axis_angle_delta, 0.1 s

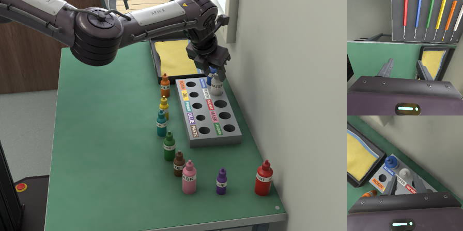R 639 -65 908, 30 30 -91, 71 -71 1, 42. L 373 332 950, 21 -1 -98, 98 0 21, 60. Base. Camera 383 -1126 1610, 10 78 -62, 99 -13 -1

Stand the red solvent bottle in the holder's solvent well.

right position: -0.1 -0.5 0.1; rotation: 0.28 0.02 -0.96 0.8
left position: 0.0 0.0 0.0
base: 0.0 0.0 0.0
